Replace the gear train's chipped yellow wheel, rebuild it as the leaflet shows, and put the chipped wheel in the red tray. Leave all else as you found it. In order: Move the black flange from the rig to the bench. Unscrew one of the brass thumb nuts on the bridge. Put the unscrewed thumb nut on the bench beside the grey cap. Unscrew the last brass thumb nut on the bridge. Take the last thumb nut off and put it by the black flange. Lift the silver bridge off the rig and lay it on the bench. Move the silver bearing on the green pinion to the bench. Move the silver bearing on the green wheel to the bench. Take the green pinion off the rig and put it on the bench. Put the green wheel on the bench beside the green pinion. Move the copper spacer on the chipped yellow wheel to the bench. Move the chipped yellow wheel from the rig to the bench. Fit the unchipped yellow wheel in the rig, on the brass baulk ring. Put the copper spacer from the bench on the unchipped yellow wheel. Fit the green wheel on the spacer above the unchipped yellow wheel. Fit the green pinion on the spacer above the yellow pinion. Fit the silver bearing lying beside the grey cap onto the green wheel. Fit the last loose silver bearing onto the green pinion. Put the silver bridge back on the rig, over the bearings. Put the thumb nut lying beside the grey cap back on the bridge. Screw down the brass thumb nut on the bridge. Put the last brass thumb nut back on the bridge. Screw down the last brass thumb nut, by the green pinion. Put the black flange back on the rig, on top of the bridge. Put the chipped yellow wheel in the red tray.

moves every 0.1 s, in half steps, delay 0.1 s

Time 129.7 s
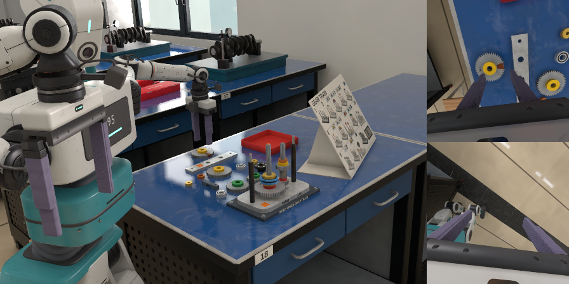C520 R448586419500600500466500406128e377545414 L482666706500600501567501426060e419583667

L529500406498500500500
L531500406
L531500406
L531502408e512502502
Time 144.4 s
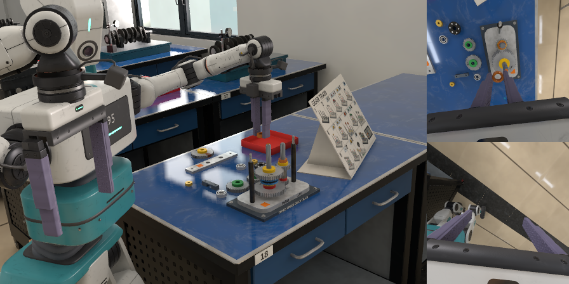C520 R448586419500600500466500406128e377545414 L533630610499600500568501426026e479588653

L507528493
L500526500
L500518500
L500510500
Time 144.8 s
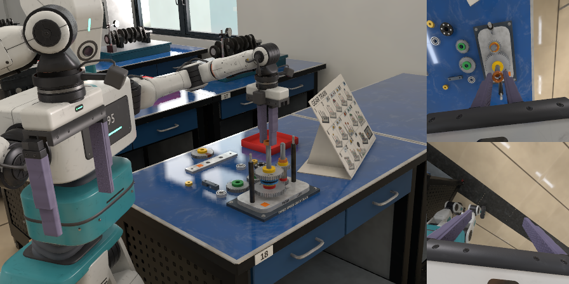C520 R448586420500600500466500406128e377545414 L535635608500600500568500426026e479589654

hold
hold
hold
L498512498
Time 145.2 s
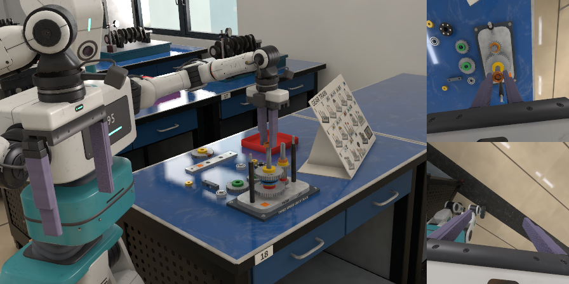C520 R448586420500600500466500406128e377545414 L535636608500600501568500426026e479589654

L498526498
L498542498
L498554498
L500556498
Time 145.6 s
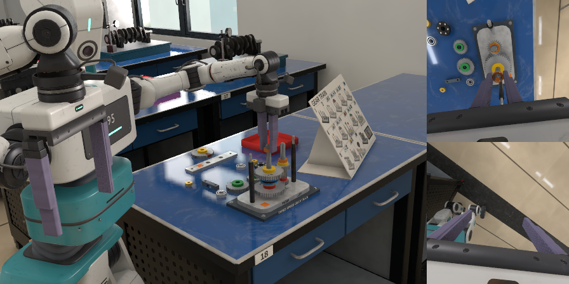C520 R448586420500600500466500406128e377545414 L535643608500600501568500426026e477591655

L498552498
L498538498
L498524498
L498514498
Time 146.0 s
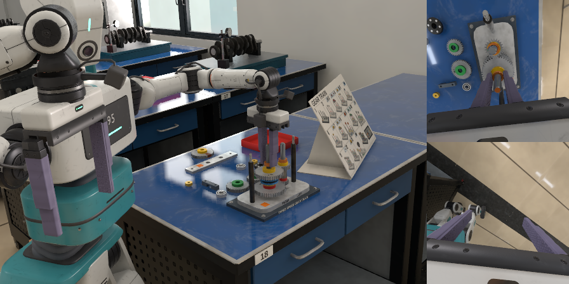C520 R448586420500600500466500406128e377545414 L535653608500600500568500426026e476592655

L498508498500502500521
hold
hold
hold
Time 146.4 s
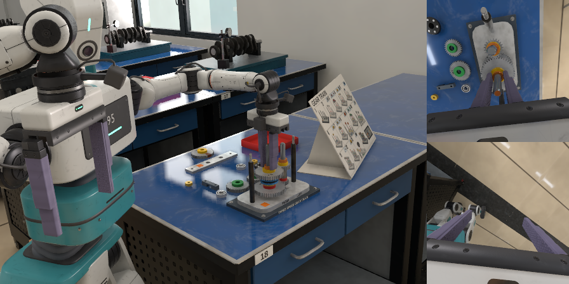C520 R448586420500600500466500406128e377545414 L535654608500600500567500426027e476592655

hold
hold
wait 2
L502488500
L502470500
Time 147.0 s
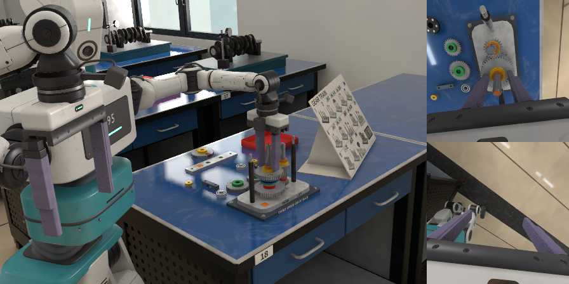C520 R448586419500600500466500406128e377545414 L534654608500600500567500426047e476592655

L500448500
L500428500
L500418500
L498418502500498500513
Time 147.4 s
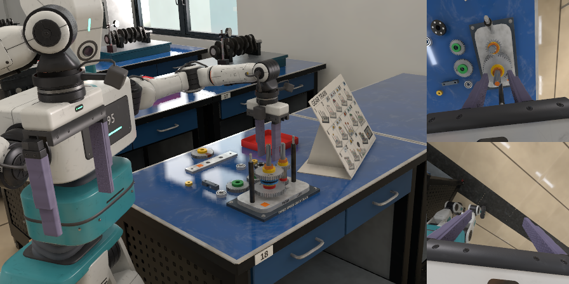C520 R448586419500600500466500406128e377545414 L535643608500600500567500426047e477591655

L490436510
L479458524
L462486545
L447514561
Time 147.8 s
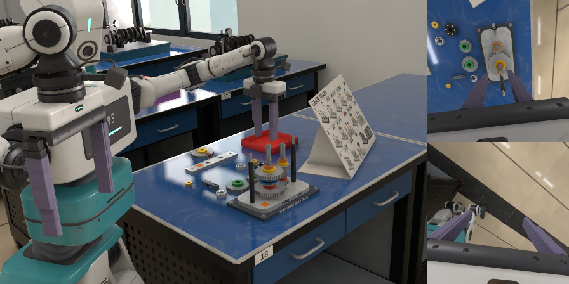C520 R448586419500600500466500406128e377545414 L531628612501600500568500426060e474588657

L444542564
L450562557
L458578547e427490530
L465588540
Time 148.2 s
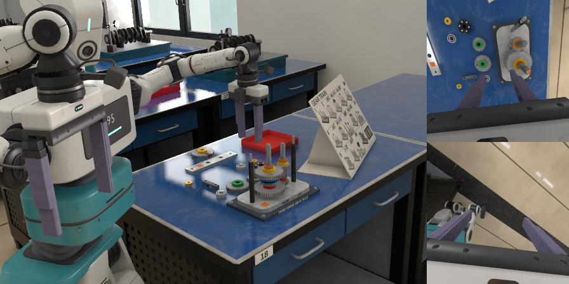C520 R447586420500600500466500406128e377545414 L520637624500600500568500426060e459585664

L468592536
L469592534
L476588528
L482580521
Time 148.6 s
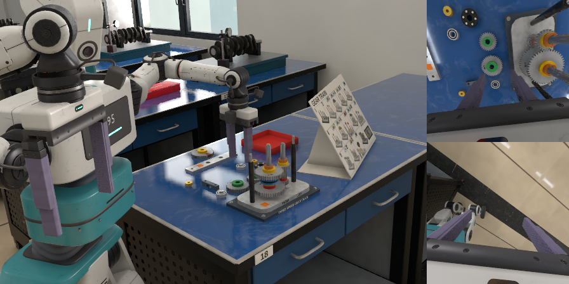C520 R447586420500600500466500406128e377545414 L512660633500600500568500426060e446582667

L489560514
L494536507500500500500
L498516500
hold
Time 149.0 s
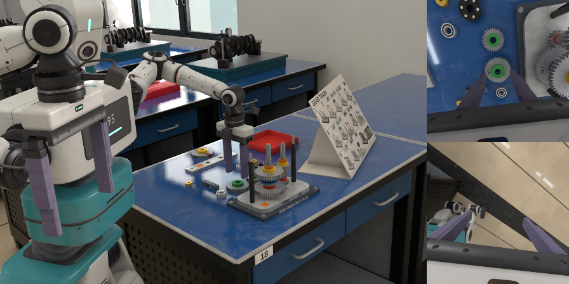C520 R448586420500600500466500406128e377545414 L510671635500600500568500426060e446581667

hold
hold
L502508500500500500491
L504516503
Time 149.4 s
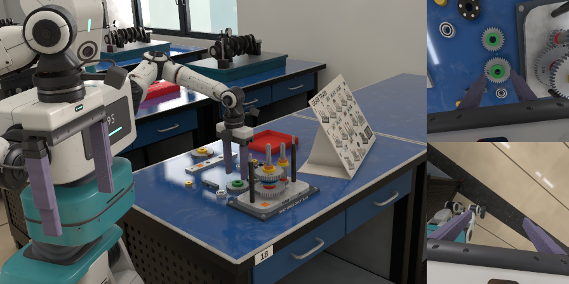C520 R448586419500600500466500406128e377545414 L510671635500600500568500426060e446581667

L502526502
L502530500
L502524500
L500516500
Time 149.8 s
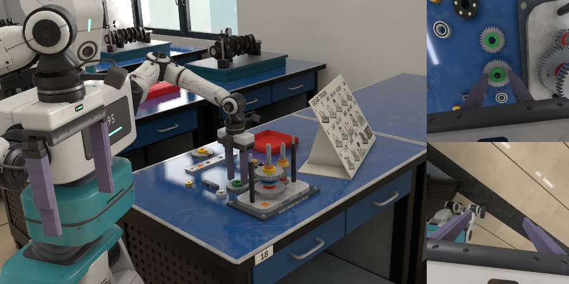C520 R448586419500600500466500406128e377545414 L511678635500600500568500426051e449582667

L500510500
L500506500
hold
hold
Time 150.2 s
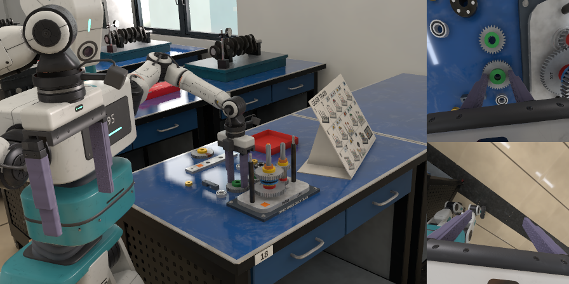C520 R448586419500600500466500406128e377545414 L510679635500600500568500426051e449582666

L500500500500500500477
hold
hold
hold
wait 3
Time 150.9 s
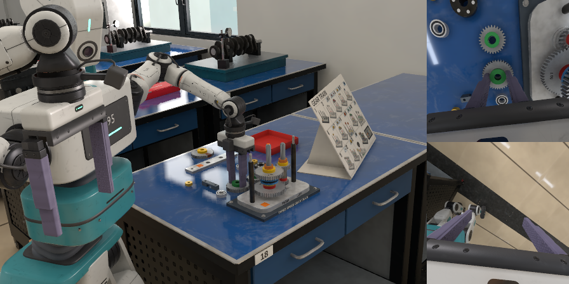C520 R448586419500600500466500406128e377545414 L510679635500600500568500426039e449582666

hold
L502488500
L500472500
L502444498e481500504
L503420496
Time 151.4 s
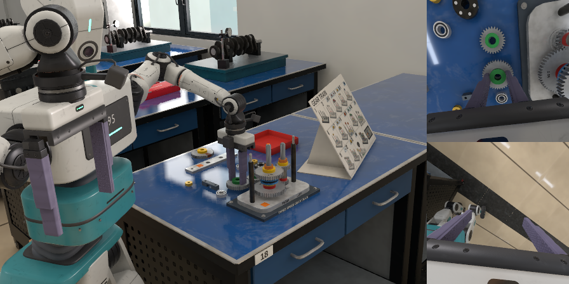C520 R448586420500600500466500406128e377545414 L511673635500600500568500426039e447582667

L508408491
L514404482
L522404474
L527408469
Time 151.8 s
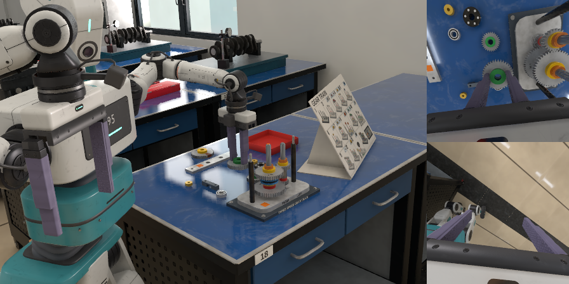C520 R448586420500600500466500406128e377545414 L514653632500600500568500426039e447582667

L529410465
L532410464
L537416458
L543426449
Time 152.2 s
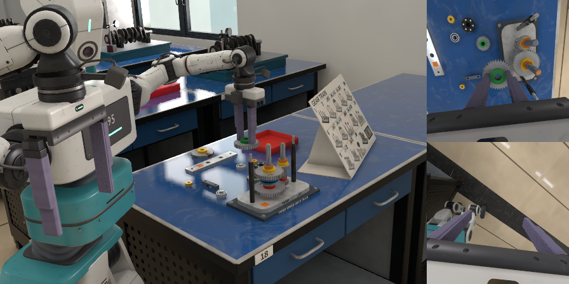C520 R448586420500600500466500406128e377545414 L521633624499600500568500426039e461585663

L551448441
L554470435e582508455
L546492444e561504461
L533508460e538504475
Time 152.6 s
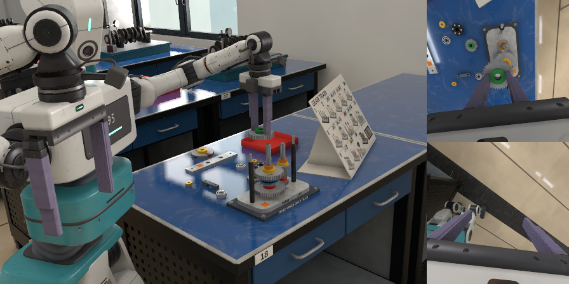C520 R448586419500600500466500406128e377545414 L531626612499600500567500426039e475588656

L517518479e514504493
L506522493
L500520500
L500516500
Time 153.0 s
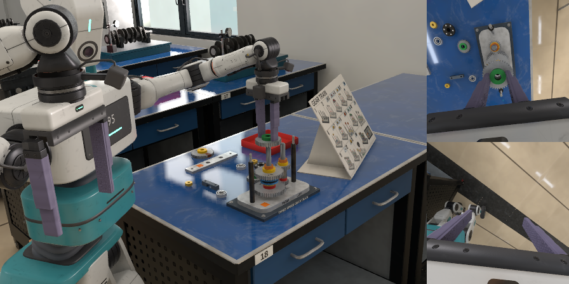C520 R448586420500600500466500406128e377545414 L535631608500600500568500426039e480589653

L498508500
hold
hold
hold
L500508500
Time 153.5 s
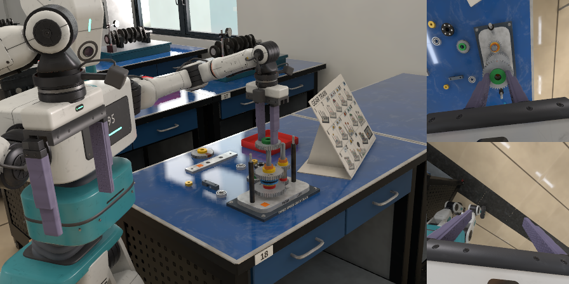C520 R448586420500600500466500406128e377545414 L534633608500600500568500426039e479589653

L500520500
L500536500
L500546498
L498544498
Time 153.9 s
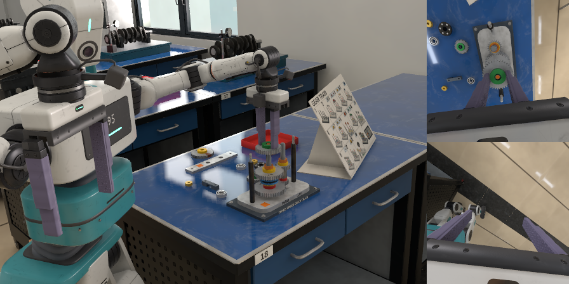C520 R448586420500600500466500406128e377545414 L535639608500600500568500426039e478590654

L498536500
L500526500
L500516498
L500508498
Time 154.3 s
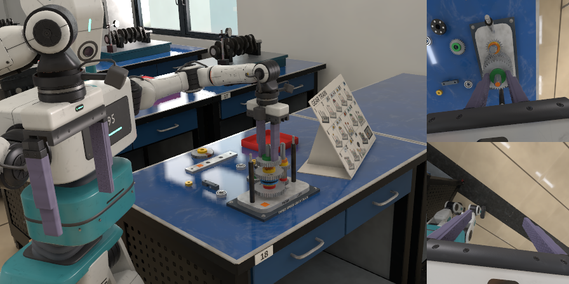C520 R448586420500600500466500406128e377545414 L535647608500600500568500426039e477591655

L498506498500502500522
hold
hold
hold
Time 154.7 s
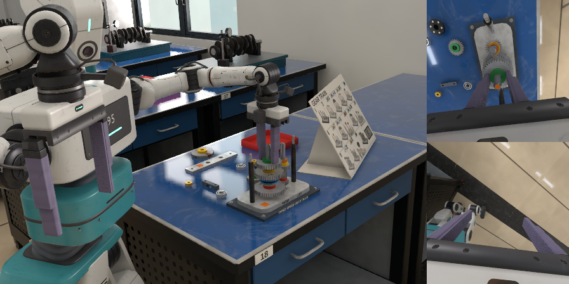C520 R448586420500600500466500406128e377545414 L535648608500600500567500426041e477591655

L500502500
hold
hold
hold
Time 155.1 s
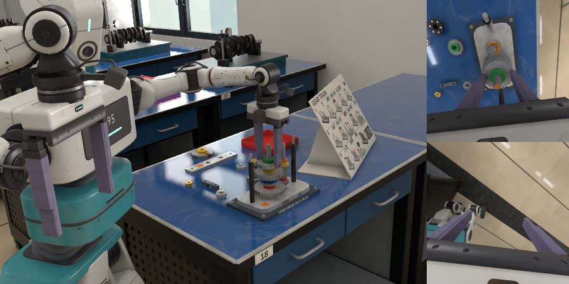C520 R448586419500600500466500406128e377545414 L535649608500600500567500426061e477591655

L500486500
L500472500
L500450500
L500432502
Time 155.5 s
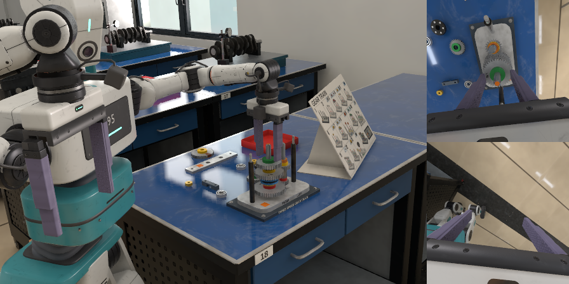C520 R448586420500600500466500406128e377545414 L535642608500600500567500426061e478590654

L499426504
L498436510500500500493
L493458533
L488484559
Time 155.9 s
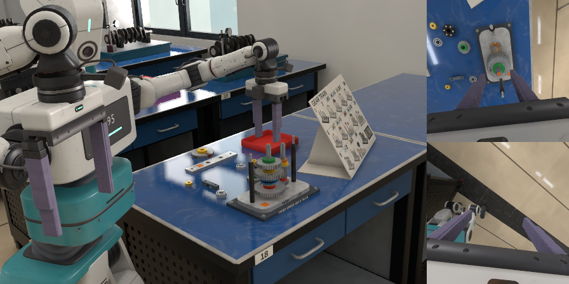C520 R448586419500600500466500406128e377545414 L534629610500600500567500426061e479589653

L484506578
L482526588
L483550584
L487568573
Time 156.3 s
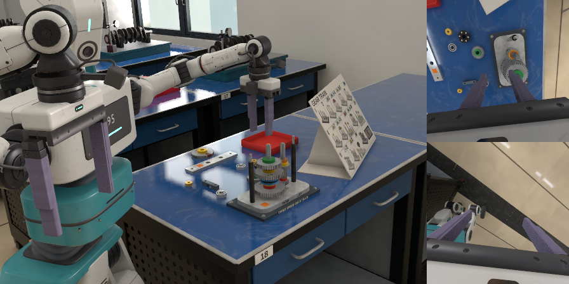C520 R447586420500600500466500406128e377545414 L530634630500600500567500426054e465586662

L490578561
L491584553
L490588551500498498500
L490588549
